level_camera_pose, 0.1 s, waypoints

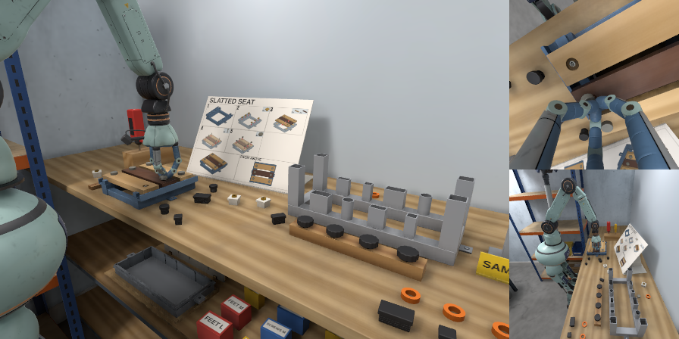R -267 286 855, 0 100 -1, 8 0 100, 0, tips 0 0 138, 7 7 145, -7 7 145. Base. Camera 354, 0 30 95, 100 2 0
R433571464500600499508500600000t500500500i500500500m500500500 B500500500

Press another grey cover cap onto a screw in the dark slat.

R433570463500600500507500600000t500492506i497495498m503495498
